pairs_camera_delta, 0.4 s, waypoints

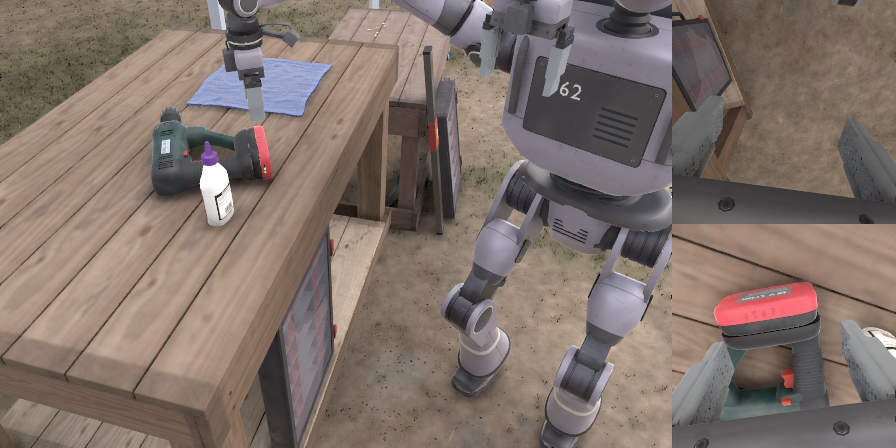R -165 -246 1134, 4 76 65, 22 63 -75, 88. L 275 -223 845, 2 77 63, 74 41 -53, 94. Camera 697, -2 -77 -63

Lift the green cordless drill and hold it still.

R: position x=-69 y=+105 z=+53 rotation rx=-1.6 ry=-4.4 rz=+6.3 | L: position x=+0 y=+0 z=+0
